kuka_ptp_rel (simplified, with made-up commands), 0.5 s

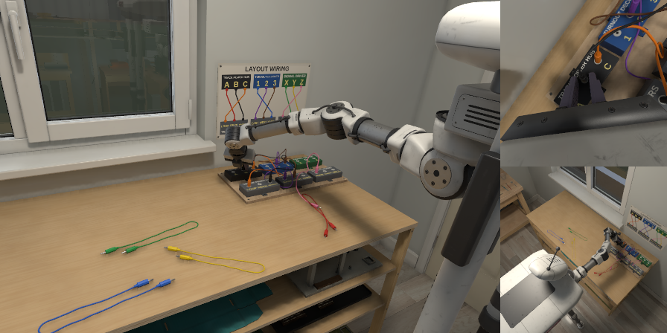R joints 9 92 -121 53 68 -69 101, 986 63 59, 47 -45 -76, -70 -71 -1, 21. Torso joints 682. Base. Camera -75 671 616, 78 -47 -41, -49 -87 7

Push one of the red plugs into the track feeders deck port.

PTP_REL {A1 2.64, A2 8.54, A3 2.90, A4 14.44, A5 3.28, A6 -7.29, A7 4.93}
